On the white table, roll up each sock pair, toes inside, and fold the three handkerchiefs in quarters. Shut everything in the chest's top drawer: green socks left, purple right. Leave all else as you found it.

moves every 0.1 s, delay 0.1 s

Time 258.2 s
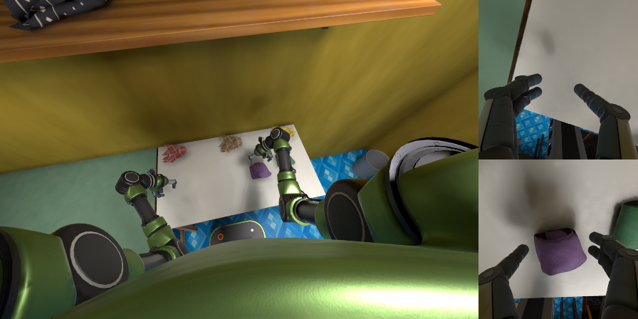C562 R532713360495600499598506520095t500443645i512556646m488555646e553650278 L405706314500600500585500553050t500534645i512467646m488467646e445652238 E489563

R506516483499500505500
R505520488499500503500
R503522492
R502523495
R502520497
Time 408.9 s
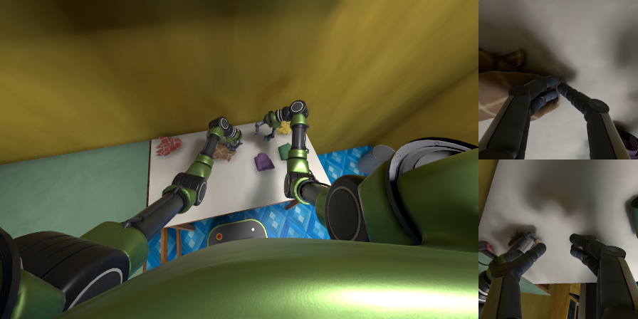C562 R532679385462592488587531462036t500472646i512526646m488526647e558643299 L493704380500600500597500524000t500507645i512492647m488493646e457633292 E489563

L497481498
L497480499
L497481499
L497483499
L498488498
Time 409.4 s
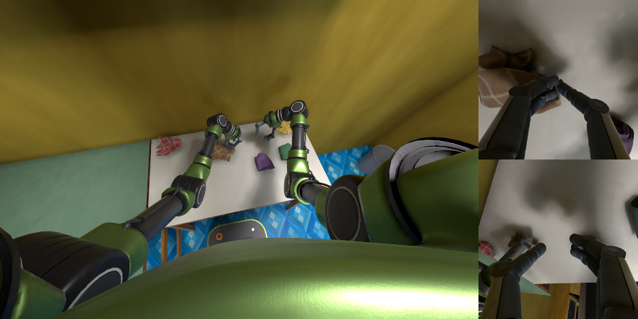C562 R532679385462592488587531462036t500472646i512526646m488526647e558643299 L492696380500600500597500524000t500507645i512493647m488493646e456634291 E489563

L498493498
hold
hold
hold
R499497499499501501500 L497495498501500500500
R498495498499502501500 L494489497503500500500
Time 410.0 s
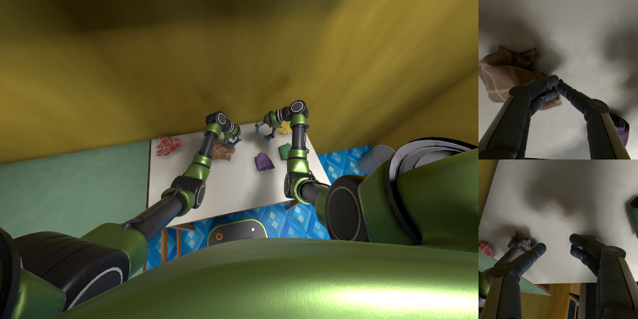C562 R532679385462592488587531462036t500472646i512526646m488526647e558643299 L491695380500600500597500524000t500507645i512493647m488493646e456635290 E489563

R497492498497503502500 L488481495506499500500
R495490497496504503500 L484474494508499500500
R493487497495505504500 L480468493510499500500
R491486496495506505500 L478465492511499500500
R489486496495507505500 L477464491512499501500
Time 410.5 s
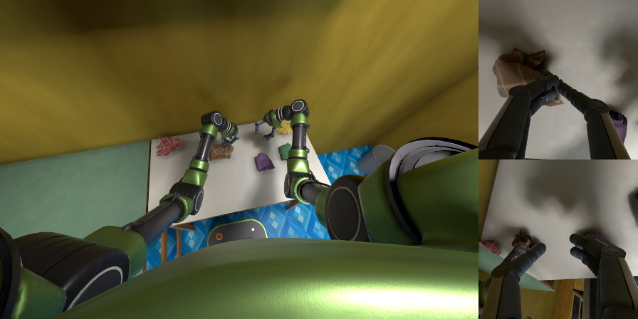C562 R530675384458589485584532456036t500472646i512526646m488526647e558643299 L485685378500599511597498525000t500507645i512493647m488493646e453640283 E489563

R488487495495507505500 L476463491512499501500
R487487495495507505500 L477463491512499501500
R486487494495506505500 L477463491512499500500
R485487494494506505500 L477464490512499500500
R484487494494506505500 L477464490512499500500
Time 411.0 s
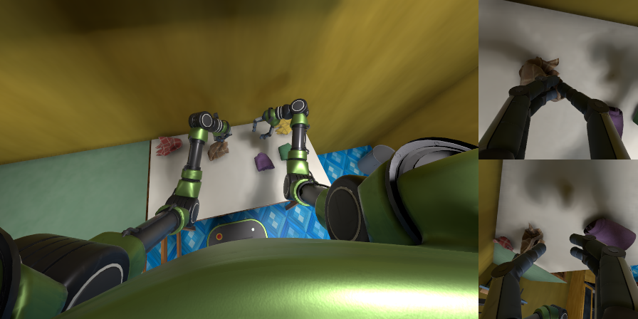C562 R525671383451585483577534447036t500472646i512526646m488526647e557644298 L477672376499596526597495525000t500507645i512493647m488493646e449644273 E489563

R483487494495506505500 L477464491511498501500
R482487493496506505500 L476464491511498501500
R481488492497505506500 L477464490511498501500
R479488492497505506500 L476464490511498500500
R477488491497505506500 L477464489511498500500
